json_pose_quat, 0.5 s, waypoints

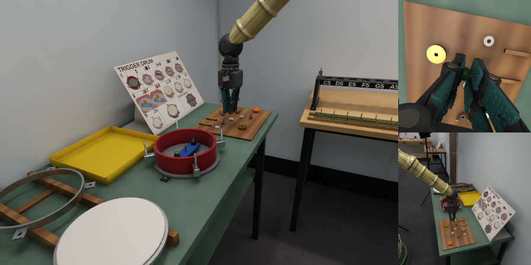R 786 -370 80, 1 1 -100, 99 -17 1, 11. Base. Camera 491 482 417, 41 -80 -44, -90 -43 -6
{"arm": {"position": [0.786, -0.370, 0.080], "rotation": [0.000, -0.765, -0.644, -0.005], "gripper": 0.011}, "base": [0.000, 0.000, 0.000]}

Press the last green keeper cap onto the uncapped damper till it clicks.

{"arm": {"position": [0.808, -0.277, 0.118], "rotation": [0.002, -0.765, -0.644, -0.003], "gripper": 0.000}}
